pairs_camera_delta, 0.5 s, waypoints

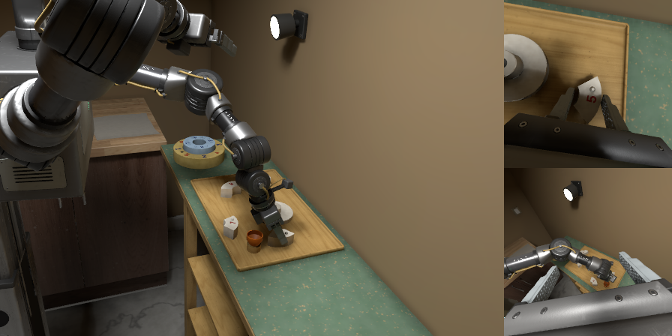R -95 -250 930, 37 11 92, 91 18 -38, 110. L 81 190 1293, 38 76 53, 25 46 -85, 50. Base. Camera 797, 6 -89 -46

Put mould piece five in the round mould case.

R: position x=+0 y=+0 z=-1 | L: position x=+0 y=+0 z=+0 grip=-19 | base forward=+0 left=+0 turn_left=+0.0
